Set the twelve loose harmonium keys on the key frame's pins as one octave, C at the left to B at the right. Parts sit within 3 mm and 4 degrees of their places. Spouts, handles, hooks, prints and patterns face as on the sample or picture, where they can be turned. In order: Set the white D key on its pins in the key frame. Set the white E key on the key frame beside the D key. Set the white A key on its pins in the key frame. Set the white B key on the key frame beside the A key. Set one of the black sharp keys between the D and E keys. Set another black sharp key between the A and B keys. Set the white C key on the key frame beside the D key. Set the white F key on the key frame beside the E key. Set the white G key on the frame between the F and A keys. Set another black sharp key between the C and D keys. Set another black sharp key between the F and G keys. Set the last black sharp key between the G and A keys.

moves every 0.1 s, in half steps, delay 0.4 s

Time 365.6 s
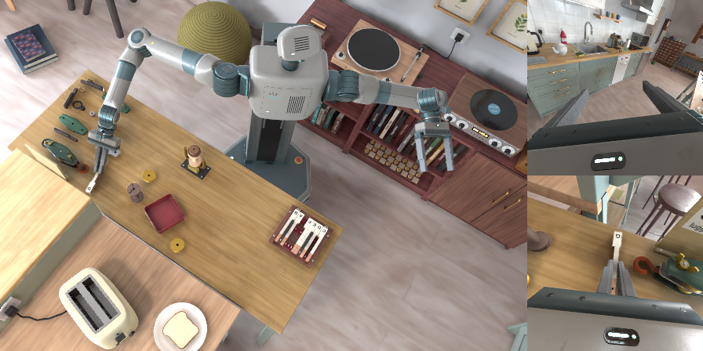C565 R357980465477573436406500533011e402905583 L686873430512532406409465476128e715915535

R551396486500480500500e505468513
R576396477500470500500e503468510
R595406470499462498500e498472501
R611426467499456498500e495482494
R618446463499454498500e491494487
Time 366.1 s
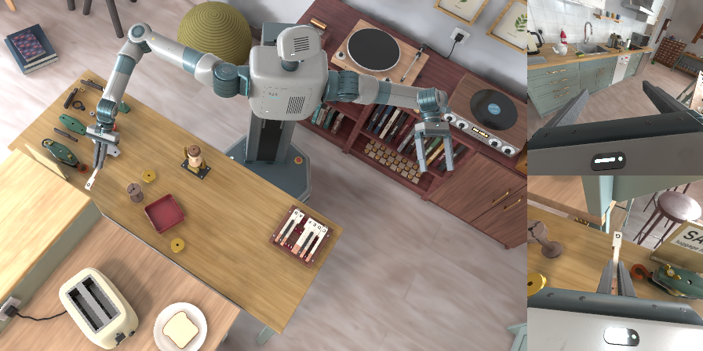C565 R359966464479573435405499530011e403900585 L686873430513532406409465476128e715915535

R622470463499452498500
R622488463499452498500
R621496464499452498500e479504463
R622500466500452500500e478508460
R623498465500452500500e474510448
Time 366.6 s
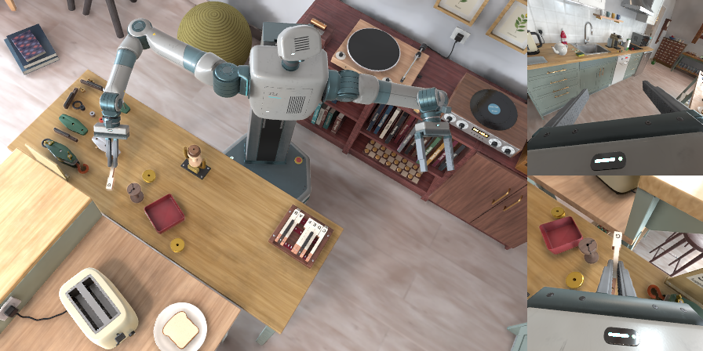C565 R382949457499573432400500501011e402895585 L686873430513532406409465476128e715915535

R622498466500452500500
R621498464499452498500
R622500466499452498500
R622500466499452498500e468498413
R622498466500452500500e468498404
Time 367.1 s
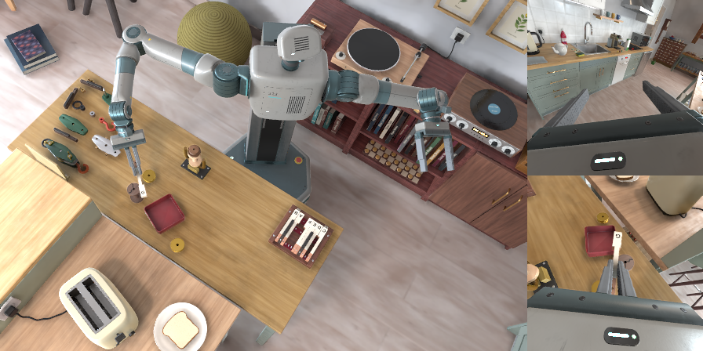C565 R408948449523573436406500465011e398895577 L686873430512532406409465476128e715915535

R622498466500452500500
R622498466500452500500
R622498466500454500500
R622498466499454498500
R622498466499454498500
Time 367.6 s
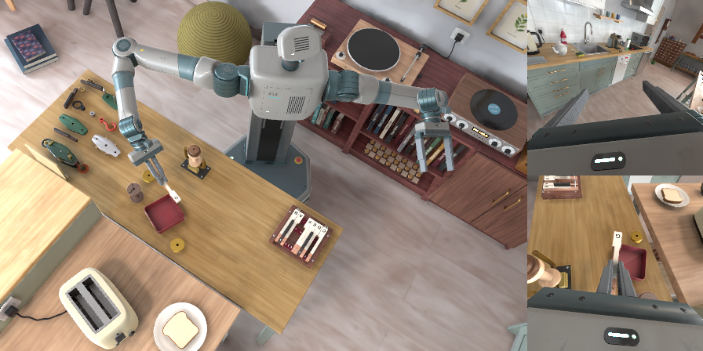C565 R438948440547573451428500431011e389894556 L686873430512532406409465476128e715915535

R622498466499452498500
R622498466500452500500
R620498467500452500500
R620496467500454500500e531474339
R622496466499454498500e543472337
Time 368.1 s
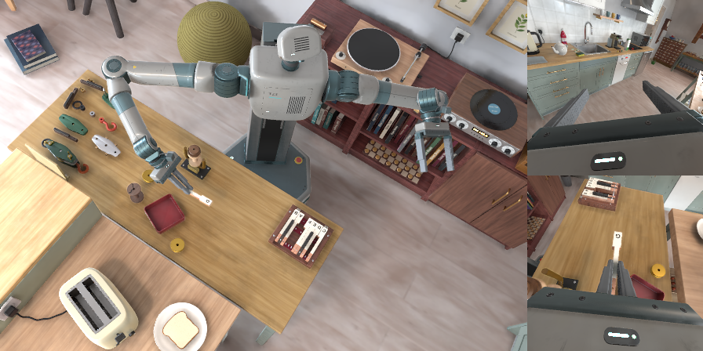C565 R462949432560573469454500411011e385889533 L686873430513532406409465476128e715915535

R622496466499454498500
R622498466497454499500
R620498467498454501500
R621498468500454500500
R622498466500454500500
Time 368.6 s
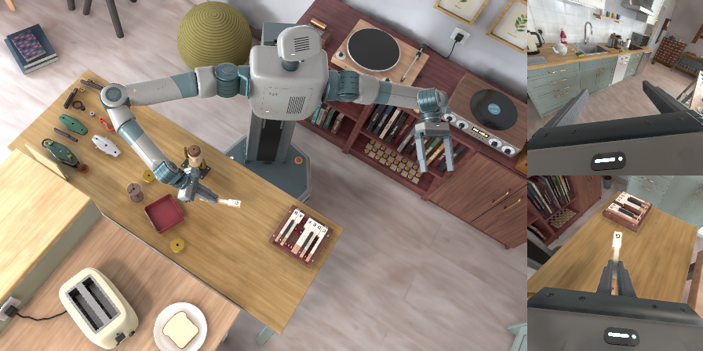C565 R489949424568573493489501401011e389884497 L686873430513532406409465476128e715915536

R622498467499452498500e613504360
R622498466499452498500e626502367
R620498467499454498500
R620498467497454499500
R621498468497454499500
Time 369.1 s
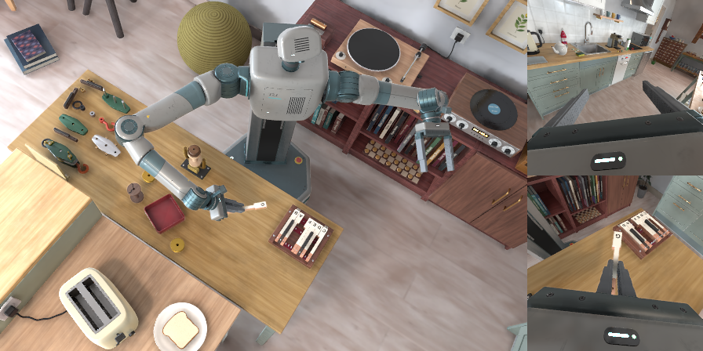C565 R516948416566573518525501403011e407882463 L686873430513532406409465476128e715915535

R621500468498454501500
R620506467500454500500e679518419
R616518468500456500500e684522434
R610532469499458498500
R593552476497464499500
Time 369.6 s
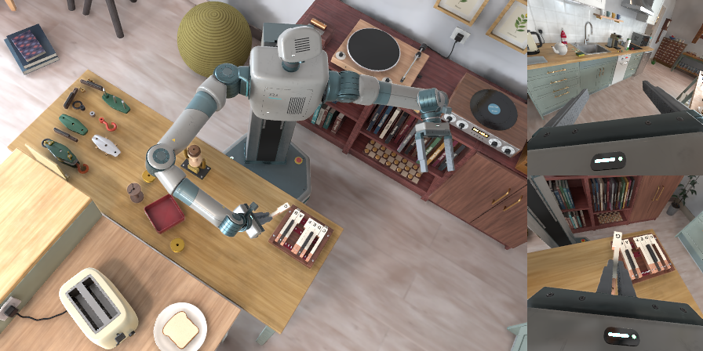C565 R542948407555573540558500419011e436884436 L687873430513532406409465476128e715915535

R571566482497472499500
R541568488498484501500
R518562495498492501500
R502546499
R498530501
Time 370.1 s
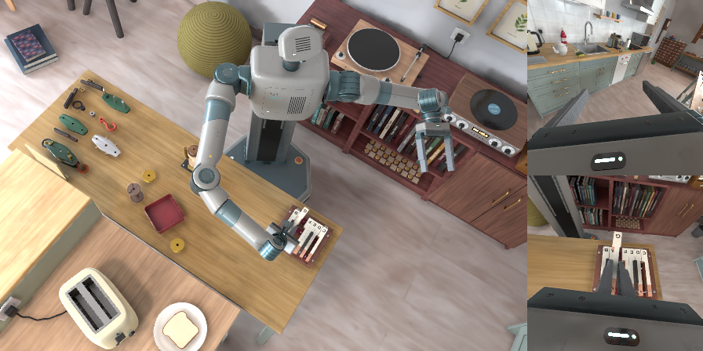C565 R567955400540573556581500442011e476890421 L687873430512532406409465476128e715915536

R498514501
hold
hold
hold
hold
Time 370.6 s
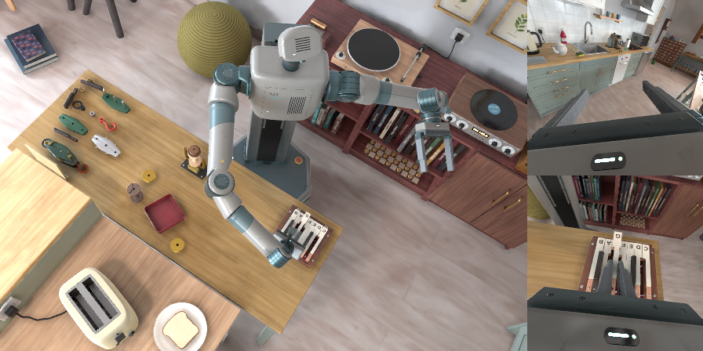C565 R571966399536573558585500447011e489898421 L686873430512532406409465476128e715915536

hold
hold
R495496503
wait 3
R497498504
hold
